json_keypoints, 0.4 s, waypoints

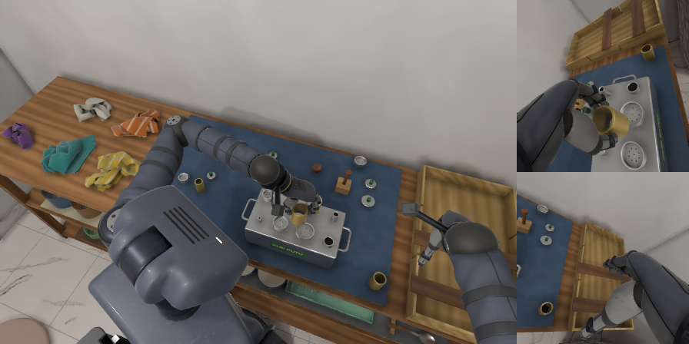R 509 -309 360, 0 0 -100, 100 0 0, 96, tips 15 -12 123, 21 106 124, 4 106 125, -13 107 122, -28 104 102. L 443 3 232, -1 0 -100, -73 68 1, 41, tips 15 -18 124, 24 -74 125, 6 -74 126, -10 -42 56, -22 -42 51. Base. Camera 33 -200 1029, 44 39 -81, 65 -76 -1
{"right": {"points": [509.0, -308.6, 479.7, 450.9, -308.7, 359.7, 566.9, -308.6, 359.7], "thumb": [14.9, -12.0, 123.1], "index": [21.1, 105.6, 124.2], "middle": [4.0, 106.3, 125.3], "ring": [-12.5, 106.7, 121.6], "little": [-28.1, 104.4, 102.2]}, "left": {"points": [444.1, 2.9, 352.1, 421.1, 24.0, 232.3, 465.7, -17.6, 231.9], "thumb": [15.5, -17.6, 124.4], "index": [23.5, -73.5, 125.3], "middle": [6.1, -73.8, 125.5], "ring": [-10.0, -42.2, 56.2], "little": [-21.9, -41.6, 50.8]}, "base": [0.0, 0.0, 0.000]}

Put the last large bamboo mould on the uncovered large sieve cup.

{"right": {"points": [508.8, -308.7, 479.7, 450.8, -308.7, 359.7, 566.8, -308.6, 359.7]}, "left": {"points": [441.1, -29.0, 327.6, 424.3, -13.3, 207.6, 456.9, -45.8, 207.7], "thumb": [16.2, -32.1, 122.3], "index": [22.7, -66.4, 124.2], "middle": [6.1, -65.9, 123.3], "ring": [-10.4, -41.7, 56.8], "little": [-21.6, -41.6, 50.7]}}
